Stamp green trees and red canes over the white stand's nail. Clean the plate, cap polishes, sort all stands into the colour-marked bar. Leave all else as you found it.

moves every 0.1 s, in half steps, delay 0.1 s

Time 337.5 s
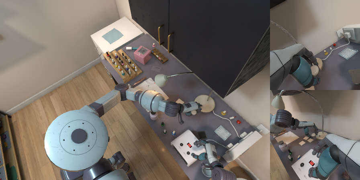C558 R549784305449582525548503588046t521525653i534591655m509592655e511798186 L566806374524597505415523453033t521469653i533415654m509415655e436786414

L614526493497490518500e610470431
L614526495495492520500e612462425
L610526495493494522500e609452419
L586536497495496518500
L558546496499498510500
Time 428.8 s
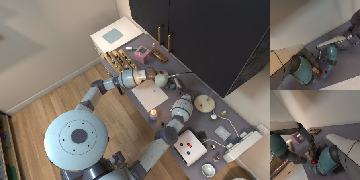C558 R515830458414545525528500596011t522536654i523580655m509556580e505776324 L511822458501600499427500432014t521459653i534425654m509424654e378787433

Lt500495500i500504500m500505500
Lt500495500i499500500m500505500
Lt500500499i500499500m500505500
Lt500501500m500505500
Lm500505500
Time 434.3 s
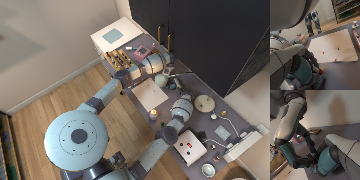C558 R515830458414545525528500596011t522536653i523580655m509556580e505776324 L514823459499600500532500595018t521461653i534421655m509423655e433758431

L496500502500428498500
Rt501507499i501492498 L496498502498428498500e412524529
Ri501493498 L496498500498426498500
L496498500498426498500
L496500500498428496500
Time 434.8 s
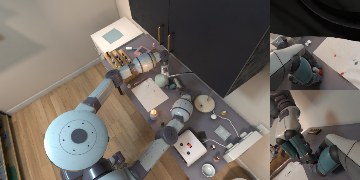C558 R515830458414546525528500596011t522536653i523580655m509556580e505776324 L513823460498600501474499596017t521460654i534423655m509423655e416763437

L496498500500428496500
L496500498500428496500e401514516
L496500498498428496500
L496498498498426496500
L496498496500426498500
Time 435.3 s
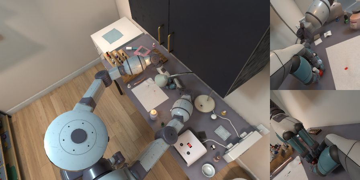C558 R515830458414546525528500596011t523536653i523580655m509556580e505776324 L512823460499600500416499555017t521460654i534423655m509423655e388768442

L498498496500428498500
L498500496500428496500e436488506
L498500496500428496500
L498500496502428498500
L500500494502428498500
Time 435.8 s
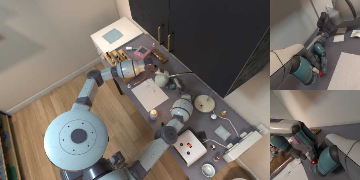C558 R515830458414545525528500596011t523536653i523580655m509556580e505775324 L511823459499600499400499492017t521460654i534423655m509423655e374766443

L502498494502428498500
L502500496502438500500
L502498498502466500500
hold
L500500502502498500500
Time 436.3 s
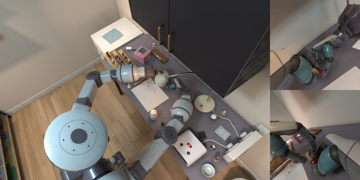C558 R515830458414545525528500596012t523536653i523580655m509556580e505775324 L512822458500600500412500453017t521460654i534423655m509423655e373769442

Lt500496500i500503500m500504500
Lt500494500i500505500m500506500
Li500505500m500506500
Lt500494500i500505500m500506500
Lt500499499i500505500m500501499
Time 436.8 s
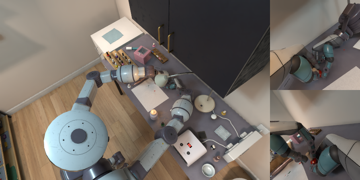C558 R515830458414546525528500596011t523536653i523580655m509556580e505775324 L512822458500600500412500452007t522456654i534428655m509429655e374769442

Li499506500
Lt500494498i499502499m500504498
Lt501484495i498504497m500509497
Lt502478493i498507496m499511496
hold
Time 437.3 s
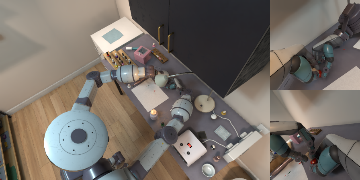C558 R515830458414545525528500596012t523536653i523580655m509556580e505775324 L512822458500600500412500452003t522454653i534430654m509430655e374769442

hold
hold
L500502500
L500506500
L500510500498512500500
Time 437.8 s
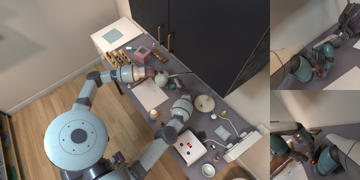C558 R515830458414546525528500596011t523536653i523580655m509556580e505775324 L512822458500600500412500452002t522453653i534430654m509431655e374769442

L498514500498542500500t502479493i498510497m500511495
L498514502500566500500t502476491i498511496m499512494
L498512502500576500500t502474490i498512495
L500512504498578502500m499512494
L502512504498578500500m500512494
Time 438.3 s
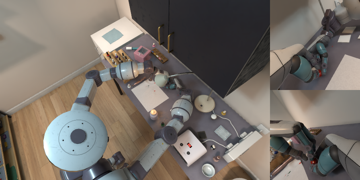C558 R515830458415546525528500596011t522536653i523580655m509556580e505775324 L511823458500600501400500504000t524451653i534431654m508432654e375766443

Ri501492498 L502512504498578500500i497511496
Rt501509498i501491498 L502512504498578500500
Rt501507498i501492498m500500499 L502512502498580502500
Ri501493498 L504512502500580502500
L504514502500576502500
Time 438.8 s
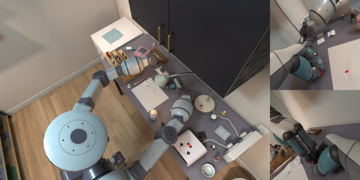C558 R515830458415546525528500596011t522536653i523579655m509556579e505776324 L512823459501600500427501568000t527450653i535429655m509435653e392768441

Ri501494499 L502512502500572502500
Rm500500501 L502512502500570502500
L502512500502568502500t495478491i496514495m499507497
L504512500502566504500t495479491i497514495m499507496
L504512500502566504500
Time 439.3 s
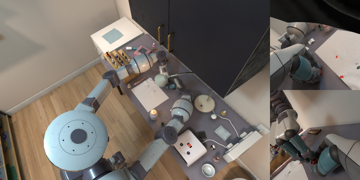C558 R515830458415546525528500596012t522536653i523579655m509556580e505776324 L512823460502600500480501598000t530447652i534429655m507437652e414765437

L504512500502568504500
L504510498502568502500
Rt501510498i501493498 L504510498502558502500
Rt501509498m500500499 L502510498502532504500
Ri501495499
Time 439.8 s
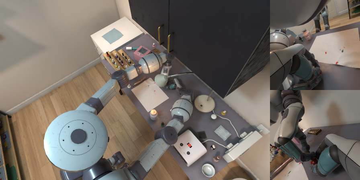C558 R515830458414545525528500596012t522535653i523579655m509556580e505776324 L513824460501600500529500596000t532443650i535430654m507440650e431760431

L500508498500502502500
Ri501494499
Rt501511498i501492498
Rt501513497i501490497 Lt495486494i497511495m500502499
Rt501514497i501489497 Lt493495498i497507497m501498501
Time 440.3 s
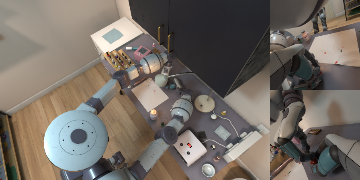C558 R515830458414546525528500596011t522535654i523578655m509556579e505776324 L513824460500600500530500595000t532443650i535430654m507440650e431760431

Ri501490498 L500506498t491507502i499501500m501491504
Rt501509498i501495499 L498502494t489516503i499495500m501485504
Rt501510498i501494499 L496502492t488520503i499492500m502480505
Rt502513497i501493498 Lt493516501i498492499m502480504
Rt502515496i501493498 L500504496500488500500t498506500m503480505
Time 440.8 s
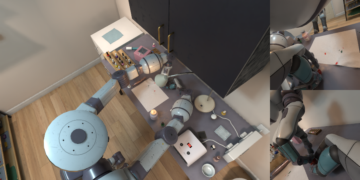C558 R515830458414545525528500596013t522533654i524577655m509556579e505776324 L512823459500600500530500595013t521460653i535422655m508432650e430760431

Rt503516496i501492498 L500504496500454500500t501500500m503481506
Rt504518496i501492498 L498504498500424500500i498501499m503481506e416528529
Rt504520495 L494504498498412500500i497502500m503482507
L496504496498410498500i496503500m503483506
L498504496498410498500i496504500m503485505
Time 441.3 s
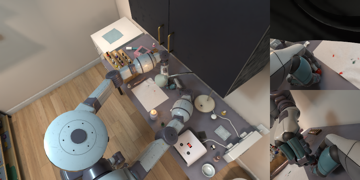C558 R515830458414545525528499596013t521532654i525576654m509556579e506776323 L512823459499600501477499597022t521463653i535418655m509421653e416764436

L498504496498410496500e383526519
L500506496498410496500i497503499m503491503
Rt502514497i501488497 L498500498498412496500m500507499
Rt501508498i501491497 L498498496500416496500i502500500m498512497
Rt501505499i501492498 L498498496500418496500m498512497e418494507
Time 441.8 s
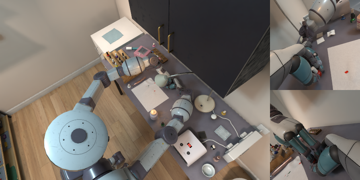C558 R515830458414546525528500596010t524537653i523580655m509556579e505776324 L512823459498600500410498544023t521463653i532423654m510415656e384770441

L500500496500420496500e434508498
Ri501493498m500500501 L500500498500422496500e455542483
Rt500507498 L502502496500420498500e476576465
L502500498502416498500e495588456
L502500498502412500500
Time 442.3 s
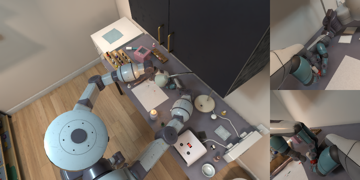C558 R515830458415546525528500596011t524537653i523580655m509556580e505776324 L512823458499600499402499481020t521462653i534422654m509421655e375778438

L502500500502412500500e524552468
L502496500504436500500
L500500498504470500500
Rt499506499
hold
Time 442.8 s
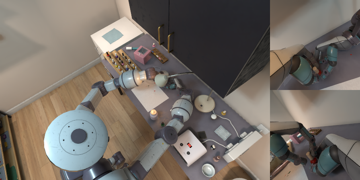C558 R515830458414545525528500596011t523537653i523580655m509556580e505775324 L512823458501600500425500434020t521462653i534422654m509421655e379790431

Lm500501500
L504500500t500499499i500499500
L506500500t500493498i500502499m500504498
Lt500498500i500501500m500502500
L502500500t500498501i500503501m500505500
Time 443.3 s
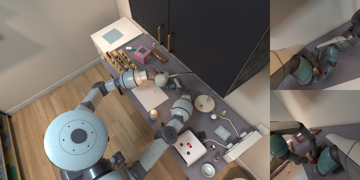C558 R515830458414545525528500596011t523536653i523580655m509556580e505775324 L513823458500600500425500434015t522459652i534423654m509424654e380790431

Lt500499501i500502501
Lt500496500i500504500m500505500
Lt500495500i500506500m500505500
Lt500498500m500505500
Lt500501500i500501500m500505500
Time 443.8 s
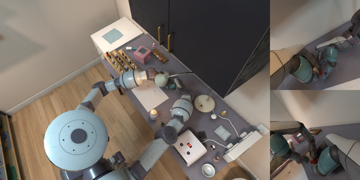C558 R515830458414545525528500596011t523536653i523580655m509556580e505775324 L513823458500600500425500434007t521457654i534428655m509431655e380790431

Lt500495499i499503499m500501500
Lt501485496i499507498m499504498
Lt502479493i498510497m499506496
L498500500t502483494
Rt499507498i501491498 L496500502t502484495i498512496m500504498
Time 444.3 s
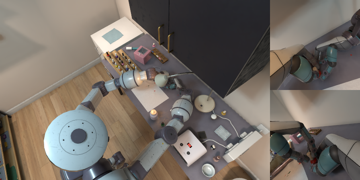C558 R515830458414545525528500596011t523537653i523581655m509556580e505775324 L513823458500600500425500434000t521453653i534428656m508437652e380790431

Rt499509498i501490498 Li498513495
Rt499510497i501488497m500500499 L498500502t502484495i497514495
Rt499511497i502487497 Lt502482494i497514495
Rt499513497i502485496 Lt502479492i496515494m500502499
Rt499514497 Lt502478492i496516494m500503499
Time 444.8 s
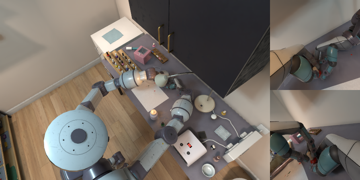C558 R515830458415546525528500596010t523537653i523580655m509556579e505776324 L512823458501600500425501434000t521452653i535428655m509438652e379790431

hold
Rt499513496i502484496 L500500502500510502500i497517494
L500502502500538502500
L500504502500564500500
L498506504500574500500
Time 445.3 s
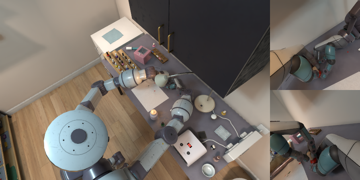C558 R515830458415546525528500596010t524538653i523580655m509556579e505776324 L512823458499600501415500448000t522452653i535427656m509438652e378788432

L498504504498576500500i497514495m499504498
L500504504498578498500
L502504504498578498500
L502504504498576500500t500480492i496516494m500504498
L504504504498576500500
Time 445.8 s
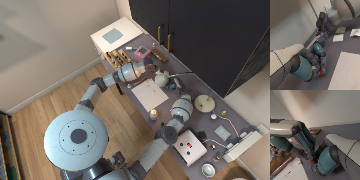C558 R515830458415546525528500596010t523538653i523581655m509556579e505775324 L512823459500600501402499520000t526448652i535428656m508441650e381781436

L504504504498578500500
L504504502500578500500
L506504502500576500500
L506502502500576500500
L506502500500578500500
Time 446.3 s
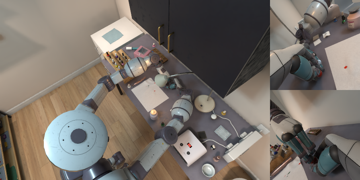C558 R515830458415546525528500596010t522537653i523580655m509556579e505776324 L513823460501600500437501578000t531446652i536428656m508445648e400777435

L506504500502578502500
L508502500502574502500
L508502498502568502500
L506502498502564502500
L506502498502562502500
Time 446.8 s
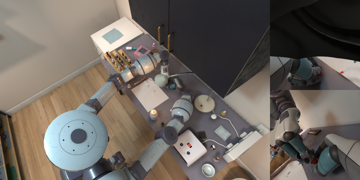C558 R516830458415545526528500596011t522536653i523579655m509556579e505776323 L513824459500600499495501600000t534442650i536428656m507450646e422769432

L506502498502560500500t491488494m501494504
L506502498502560500500
L506502498502550500500
L506500496502536500500
L504500498502526500500
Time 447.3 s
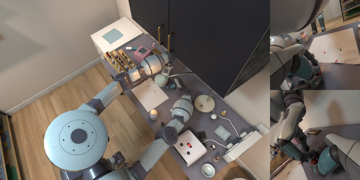C558 R516830458415545526528500596011t522536653i523579655m509556579e505776323 L513824459500600499539501592000t535440649i535428655m507451645e435762428

L504502498502522500500
L506502498502522500500
L504504496500522500500
L504504496500516500500
hold
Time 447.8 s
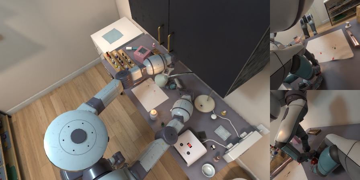C558 R516830458415546525528500596011t522536653i523579655m509556579e505776323 L513824459499600500555500584000t535439649i536428656m507452645e438756428

L504502498500502498500
hold
Lt494492497i496514495m501493504e498492504
Lt496496499i498506498m500497502
L502500498t500501500i499500500m500499500
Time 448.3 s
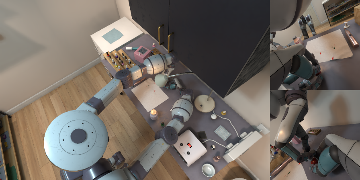C558 R516830458415546525528500596011t522536653i523579655m509556579e505776323 L514824459499600500555500583000t535438649i536428656m507452644e438755428

L500500496i500499500
L498500496t499500500i500501500m500499501
L496498496t499500500m500498501
L496498496t498501500i499502499m500497501e489492511
L496498498t498504500i499498499m500493502
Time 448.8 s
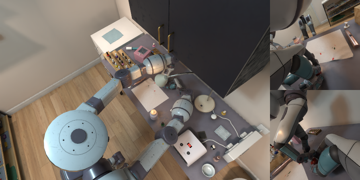C558 R515830458414545525528500596011t521535653i523578655m509556579e505776323 L513824459500600500555500583000t536441649i536426656m507452643e436755430

L500496498t494506501i499500499m501489505
L500490498t493509501i499498499m501486506
L500486500t490510502i499500499m502483506e496488504
L500478500t488514502i499498499m503478506e496476508
Rt502516496i502487496 L500472500t489513503i498499499m503478506e495470510
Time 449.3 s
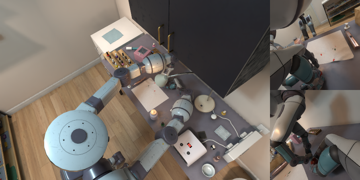C558 R515830458414545525528500596011t522535653i523578655m509556579e505776324 L513821458500600500556500583007t526454651i535423655m509431651e435752431

Rt502513497i502490497 L498470500t495510502i498497499m503478504e495474510
Rt501511498i501491497 L498474502t499508501i499494500m501486502
Rt500507499i501494498 L500482500t501508500i500492500m498496500
Lt501506500m498503499
Rm500500501 Lt500503500m498505499
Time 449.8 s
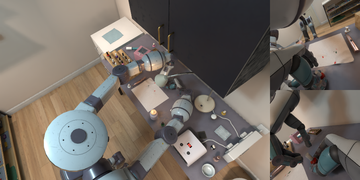C558 R515830458414545525528500596011t522536653i523580655m509556579e505775324 L513815458500600500555500583034t521468653i533416654m510411655e433748433

hold
Rt500506499
Rt500503499i500497499
Rt500499500i500501500m500500499
hold
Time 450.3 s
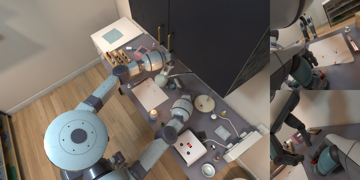C558 R515830458414545525528500596012t522536654i523581655m509556580e505775324 L513815458500600500555500583034t521469653i533414654m509415654e433748433

Rt500499500
Rt500499500i500501500
Rt500498500i500502500
Rt500493500i499506500m500499502
Rt499491500i499508500m500499507
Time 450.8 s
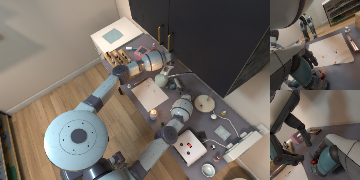C558 R515830458414545525528500596017t523532654i523584655m509556579e505775324 L513815458500600500555500583034t521469653i533414654m509415654e433748433

Rt499492500i499507500
Rm499500507
Rm499500507
Ri500502500m500500506
Rt499498499m500499504
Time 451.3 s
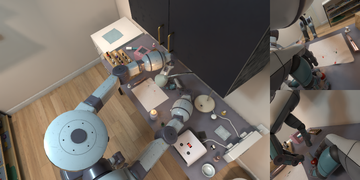C558 R515830458414545525528500596027t522525654i522591655m508554590e505775324 L513815458500600500555500583034t521469653i533414654m509415654e433748433

Rm500500502
hold
Ri499500499
Rt499499500
Rt500503500i500495499
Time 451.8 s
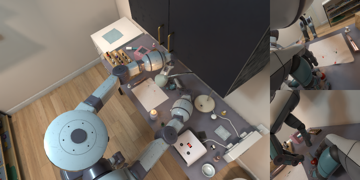C558 R515830458414545525528500596029t522523653i522592654m509554593e505775324 L513815458500600500555500583034t521469653i533414654m509415654e433748433

Rt500509499i501490499m500500497
R502496500500498494500t501516498i502484498m500499496 L490490505e485488509
R504490500499498488500t499497501i499504501m500500501 L477476509502500498500e465474524
R504482500499496478500 L451476511504500494500e420476541
R502478500498494470500i498511501e546476471 L424490507507498488500i500499500e377490554
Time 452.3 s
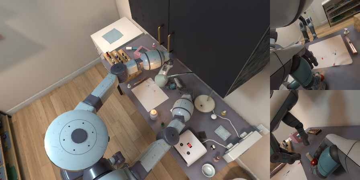C558 R516829458418553523526498597024t521527653i522588655m509554592e509775320 L508812460502600502556497583034t521469653i533414654m509415654e426744438

R502478500498492466500e549464475 L402504504509498483500e349500553
R500480500498492466500i500501500 L394508502507498484500t500495499i500501500m500502499e346500543
R498484500498492466500 L400510502505500488500t500499500i500500501m500500501
R500486500498492464500t501500500 L410508502502502492500t500498500m500501500
R498488500498492464500 L430508500500502496500t500503501m500499501
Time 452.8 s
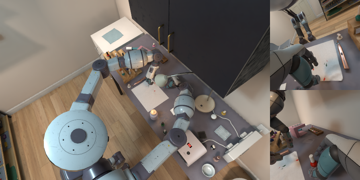C558 R517825457437576516518494598029t521523654i522592655m509554593e519765315 L483813461514599509554484583032t521467653i533414655m509415654e390744448

R496490500498492464500 L448506501t500502501i500501500
R494490502498492464500 L450506501498502502500t500501500
R492490502498492466500 L438508504496504502500i500502500
R492490502498492470500 L420508505496504504500e436490502
R494492500499494478500 L406510506496506506500m500501500e430486500
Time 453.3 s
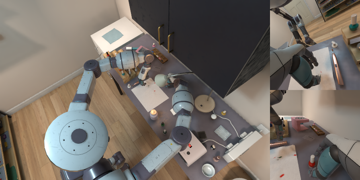C558 R516824458463592511509491599029t522523654i522592655m509554593e524754315 L467815462514599508556486581033t521469653i533415655m509415655e374743449

R496496500499496486500 L400510506495506510500
L400510506493506512500
L404512506493506512500
L406512506493508512500
L420510505493506512500
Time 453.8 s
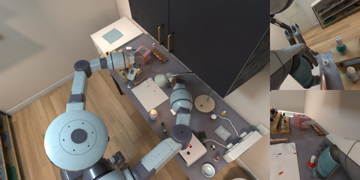C558 R516823458468594510507491599029t522523654i522592655m509554593e525751315 L441818463505600502562495578032t521469653i533416655m509416655e357741448

L438506504495504510500
L464502504
L486502501
hold
hold
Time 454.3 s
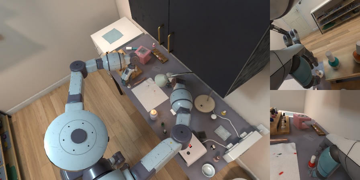C558 R516823457468594510507491599029t522523654i522592655m509554593e525751315 L432819464501600500564500577032t521469653i533416655m509416655e352740447

hold
hold
Re496524494
Re493546490
Re489552491 Le504494502
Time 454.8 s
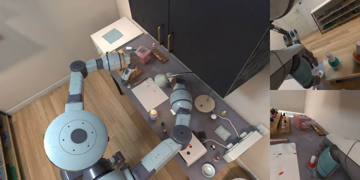C558 R516823458468594510506491599029t522523654i522592655m509554593e524756314 L432819464500600500564500577032t521469653i533416655m509416655e352740447

Re488550493
R500500500e484548495
Re482550495
Re478550499
R498502500e474550502
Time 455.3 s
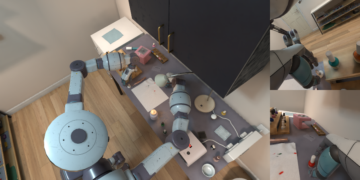C558 R516823457468594510507491599029t522523654i522592655m509554593e520769313 L432819464500600500564500577032t521469653i533416655m509416655e352740447

Re470546504
Re468544506
Re470540506
hold
hold
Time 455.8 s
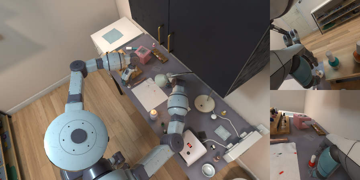C558 R516823457468594511507491599029t522523654i522592655m509554593e513779314 L432819464500600500564500577032t521469653i533416655m509416655e352740447

hold
hold
R498500500500500492500 L502520492
R496498500499498484500t500501500e512488497 L503540486i500501500m500501500
R492498502498496474500i500499500e522472497 L501546488t500499500i500502499m500502499
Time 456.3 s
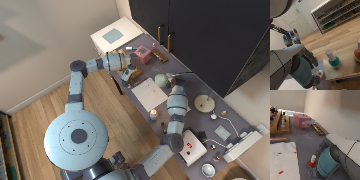C558 R516823458474596510506491599029t522524654i522592655m509554593e514778314 L432823462500600500564500577032t521469653i533416655m509416655e353741447

R490498503498496468500t500502500i500498500e528460498 L500538494t501495499i500504499m500503499
R488496503498494466500t500504499i500497499e528452500 L500530496t500498500i500502500m500502500
R490496501498494464500t500502500i500499500e526448502 L500522498t500500501i500499500m501500500
R490498501498496464500t500502500i500498500e521446509 L502512500t500496500i500502500m500502500
R488500501498496464500t500505499i501495499m500500498e515446511 L500506500t500499500
